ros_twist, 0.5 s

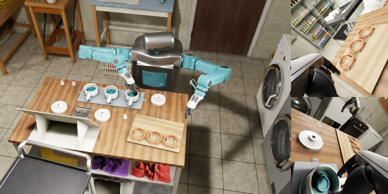R 455 -142 99, 0 0 -100, 68 73 0, 26, tips 15 19 124, 15 76 125, 6 44 65. L 640 272 138, 0 0 -100, -90 44 0, 44, tips 15 -8 124, 15 -90 126, 7 -44 74. Base. Camera 1784 138 1418, -69 -9 -72, -15 99 2

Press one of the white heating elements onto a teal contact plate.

right_twist: {linear: {x: 0.025, y: -0.206, z: 0.040}, angular: {x: 0.01, y: -0.01, z: -0.19}}
right_gripper: {position: 0.024}
right_thumb: {thumb_x: 0.000, thumb_y: 0.000, thumb_z: 0.000}
right_index: {index_x: 0.000, index_y: 0.000, index_z: 0.000}
right_middle: {middle_x: 0.000, middle_y: -0.002, middle_z: 0.011}
left_twist: {linear: {x: -0.005, y: -0.234, z: -0.044}, angular: {x: 0.01, y: 0.00, z: -0.04}}
left_gripper: {position: 0.026}
left_thumb: {thumb_x: 0.000, thumb_y: -0.008, thumb_z: 0.000}
left_index: {index_x: 0.000, index_y: 0.021, index_z: 0.001}
left_middle: {middle_x: 0.000, middle_y: 0.000, middle_z: 0.000}
cmd_vel: {linear: {x: 0.000, y: 0.000}, angular: {z: 0.000}}
